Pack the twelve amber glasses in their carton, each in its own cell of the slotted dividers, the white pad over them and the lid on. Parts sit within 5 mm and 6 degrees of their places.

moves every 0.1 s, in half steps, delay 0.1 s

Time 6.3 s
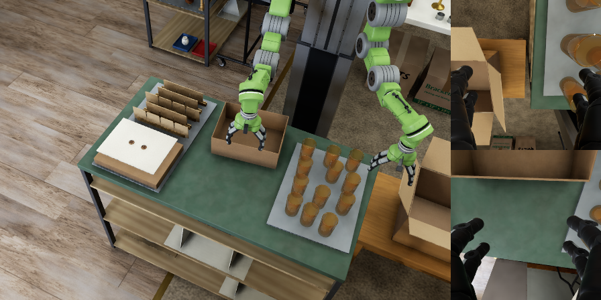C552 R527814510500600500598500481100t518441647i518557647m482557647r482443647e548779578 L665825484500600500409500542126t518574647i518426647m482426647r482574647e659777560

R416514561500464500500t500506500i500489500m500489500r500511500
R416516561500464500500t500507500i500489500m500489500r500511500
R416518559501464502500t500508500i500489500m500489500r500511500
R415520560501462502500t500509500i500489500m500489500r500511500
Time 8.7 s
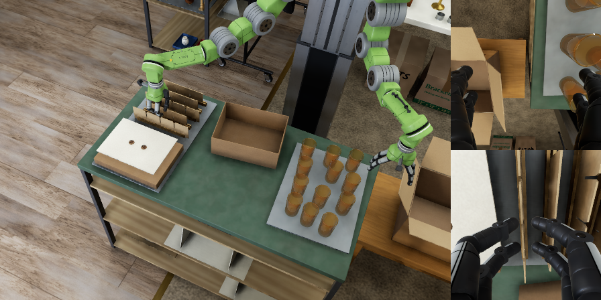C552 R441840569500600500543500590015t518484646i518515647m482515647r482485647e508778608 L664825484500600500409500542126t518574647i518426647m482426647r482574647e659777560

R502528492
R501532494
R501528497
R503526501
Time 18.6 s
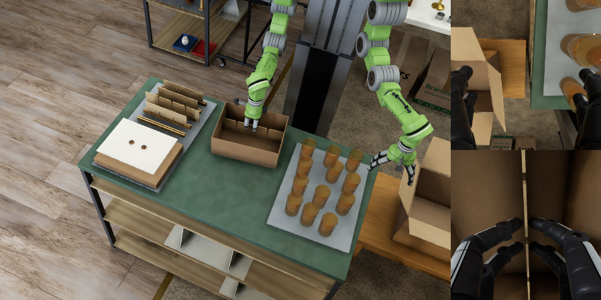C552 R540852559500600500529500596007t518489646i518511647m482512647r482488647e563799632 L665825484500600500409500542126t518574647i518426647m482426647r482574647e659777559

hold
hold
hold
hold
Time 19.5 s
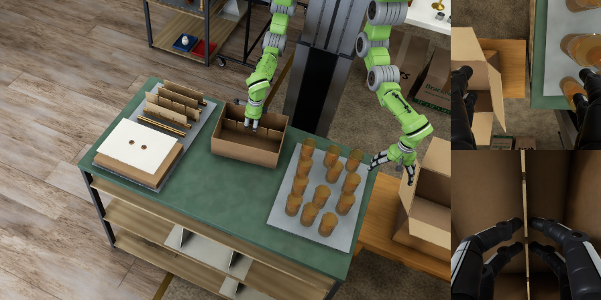C552 R540852559500600500529500596007t518489646i518511647m482512647r482488647e563799632 L665825484500600500409500542126t518574647i518426647m482426647r482574647e659777559

hold
hold
Rt500496500i500504500m500504500r500496500
hold
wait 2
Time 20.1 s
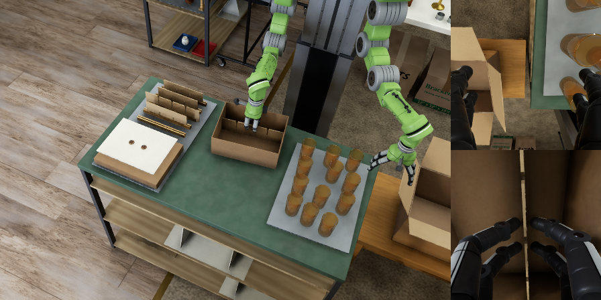C552 R540852559500600500529500596013t518485646i518514647m482515647r482485647e563799632 L665825484500600500409500542126t518574647i518426647m482426647r482574647e659777559

hold
hold
R499478503
R499452503
R499434503
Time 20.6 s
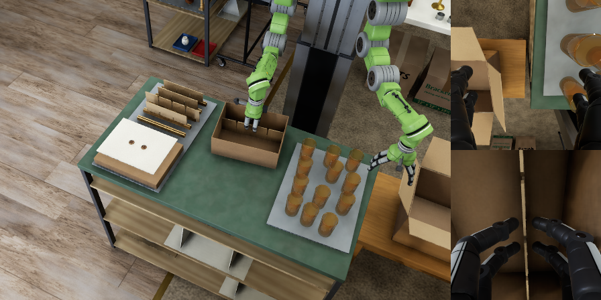C552 R540848559500600500529500596015t518485646i518515647m482516647r482485647e563797632 L664825484500600500409500542126t518574647i518426647m482426647r482574647e659777559

R492424506
R464434515502502499500
R436454524502504499500
R416474532502504499500
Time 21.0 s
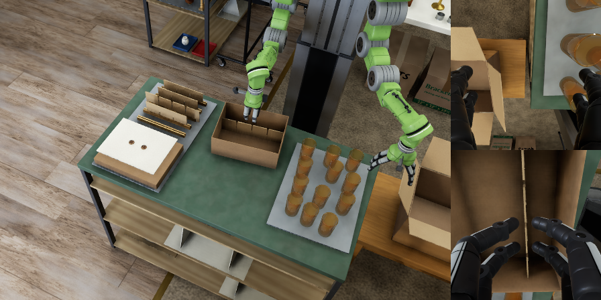C552 R535834561500600500530500595015t518485646i518515647m482516647r482485647e562791631 L665825484500600500409500542126t518574647i518426647m482426647r482574647e659777559

R406488536500504500500
R402494537500504500500
R402496537501504502500
R402498537501506502500
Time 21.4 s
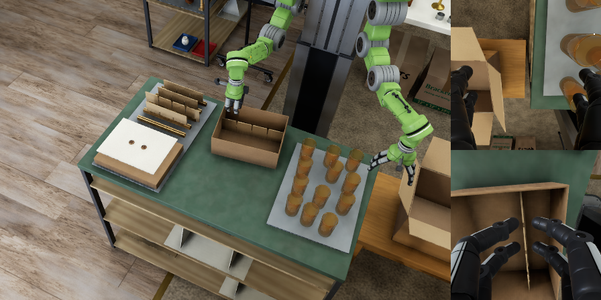C552 R515831569501600500533500594015t518485646i518515647m482516647r482485647e557788629 L664825484500600500409500542126t518574647i518426647m482426647r482574647e659777559

R402502537
R402504537499504503500
R402508537499504503500
R405512537501504502500
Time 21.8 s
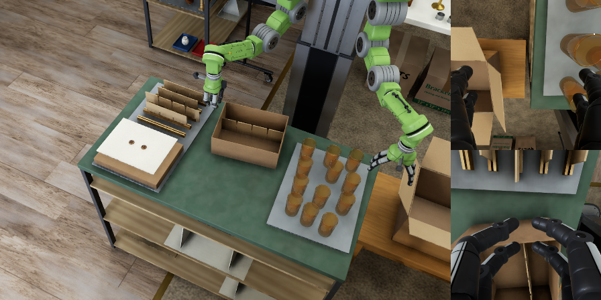C552 R496832575501600500536500593015t518485646i518515647m482516647r482485647e550787626 L665825484500600500409500542126t518574647i518426647m482426647r482574647e659777559

R404514536501504502500
R404516536499506503500
R405518535
R405520535499504503500
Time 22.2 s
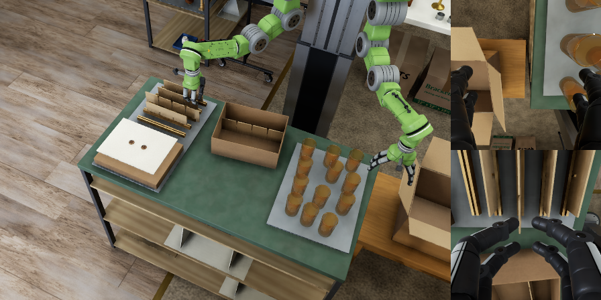C552 R475835583502600500539499592015t518485646i518515647m482516647r482485647e538786623 L664825484500600500409500542126t518574647i518426647m482426647r482574647e659777560

R410520534499504503500
R425516529499504503500
R446510520
R471504510
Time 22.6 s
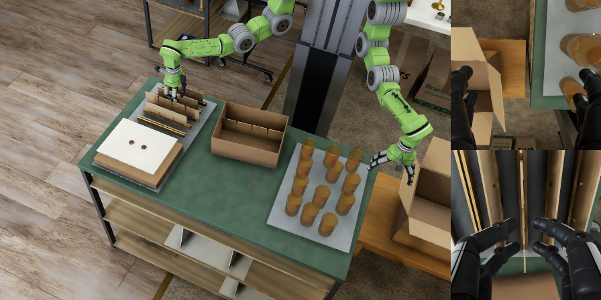C552 R454840591502600500542499591015t518485646i518515647m482516647r482485647e522783622 L664825484500600500409500542126t518574647i518426647m482426647r482574647e659777560

hold
hold
hold
hold
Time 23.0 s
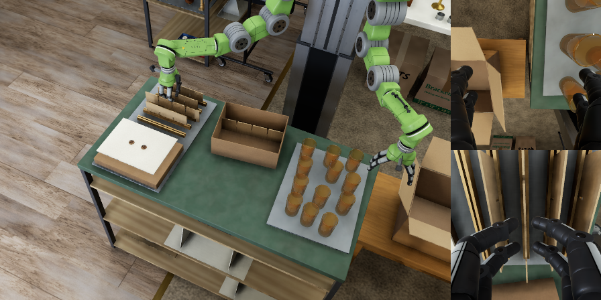C552 R452840591501600500542500591015t518485646i518515647m482516647r482485647e522783622 L664825484500600500409500542126t518574647i518426647m482426647r482574647e659778560

hold
hold
R503500501
hold
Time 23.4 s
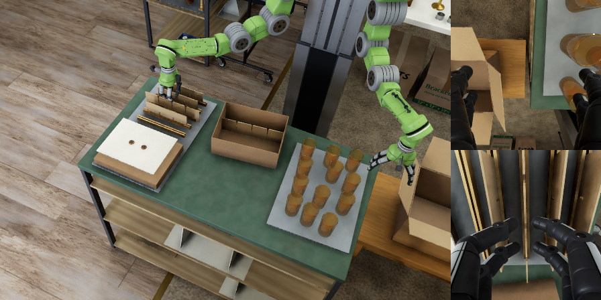C552 R452840591501600500542500591015t518485646i518515647m482516647r482485647e522784622 L664825484500600500409500542126t518574647i518426647m482426647r482574647e659777560

hold
hold
R500512500
R498528501
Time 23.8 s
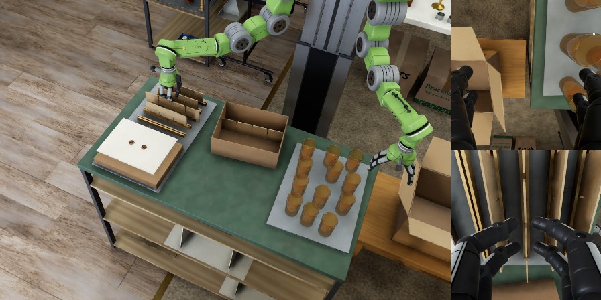C552 R452841591501600500542500591015t518485646i518515647m482516647r482485647e522784622 L664825484500600500409500542126t518574647i518426647m482426647r482574647e659777560

R499532503499500503500
R499528503
R501526502
R503524501
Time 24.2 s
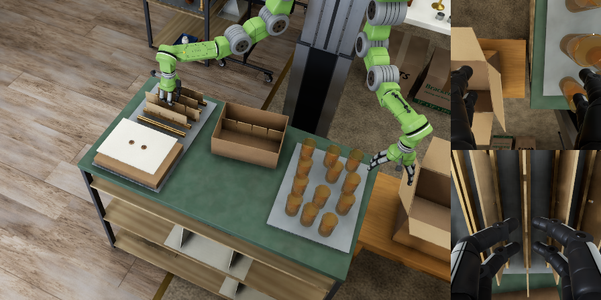C552 R451848591500600500542500591015t518485646i518515647m482516647r482485647e522787622 L664825484500600500409500542126t518574647i518426647m482426647r482574647e659777560

R503514501
hold
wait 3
R502498503
hold
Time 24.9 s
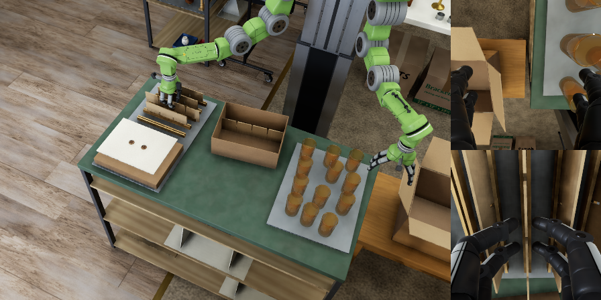C552 R451850591500600500542500591015t518485646i518515647m482516647r482485647e523787622 L664825484500600500409500542126t518574647i518426647m482426647r482574647e659777560

hold
hold
R501498502t500505500i500494499m500494499r500506499
hold
Rt500505500i500495500m500494500r500506500
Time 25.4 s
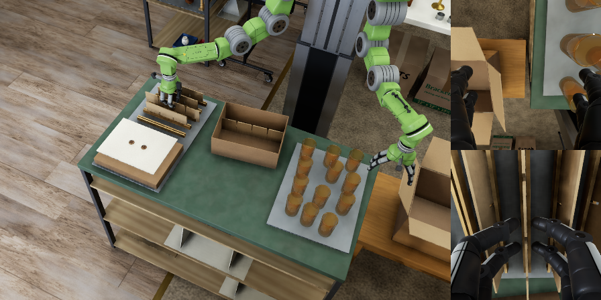C552 R451850591500600500542500591010t518487647i518513647m482513647r482487647e523788622 L664825484500600500409500542126t518574647i518426647m482426647r482574647e659777560

Rt500505500i500496500m500495500r500505500
Rt500505500i500496500m500496500r500505500
Rt500505500i500495500m500495500r500505500
Rt500501499i500498499m500497499r500502499
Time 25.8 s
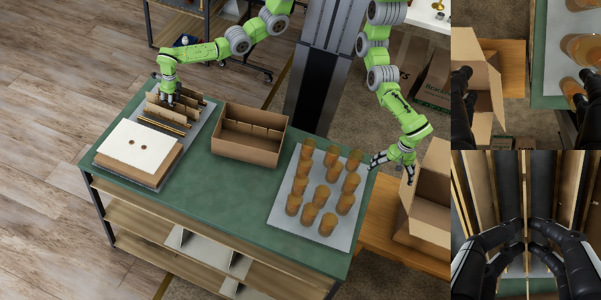C552 R451850591499600500542500591000t518492647i518509647m482509647r482492647e523787622 L664825484500600500409500542126t518574647i518426647m482426647r482574647e659777560

Rt500504497i500493496m500492496r500507496
Ri500493496
Rr500507497
Ri500495498m500494497
R501488502
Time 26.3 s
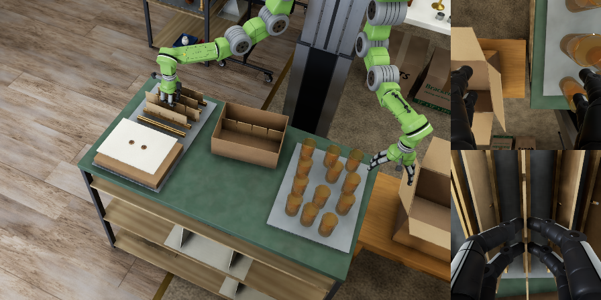C552 R451850591500600500542500591000t518492646i518508646m482507646r482492646e523788622 L664825484500600500409500542126t518574647i518426647m482426647r482574647e659777560

R501470502
R501446502
R501422502
R504404499
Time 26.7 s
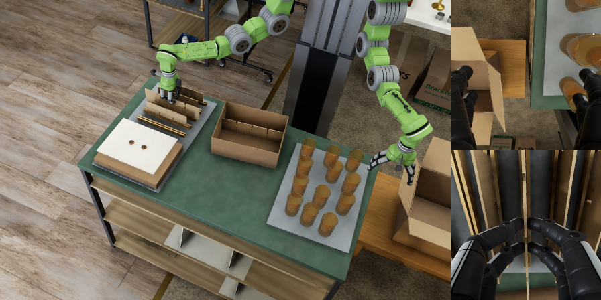C552 R451844591499600500542501591000t518492646i518508646m482508646r482493646e523786622 L664825484500600500409500542126t518574647i518426647m482426647r482574647e659777560

R508396497
R525408488501502497500
R555430470
R578456458502502499500
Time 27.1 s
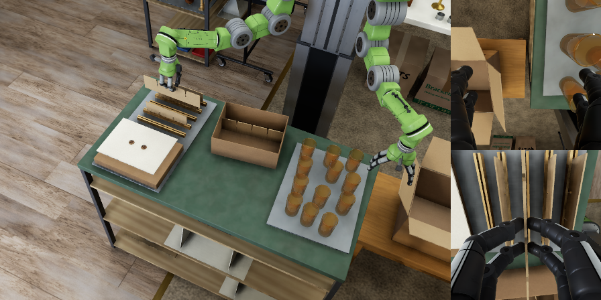C552 R454823590499600499543501590000t518492646i518508646m482508646r482493646e523777621 L664825484500600500409500542126t518574647i518426647m482426647r482574647e659777560

R589480450502504499500
R594494446
R597500447501502497500
R595502448501502497500
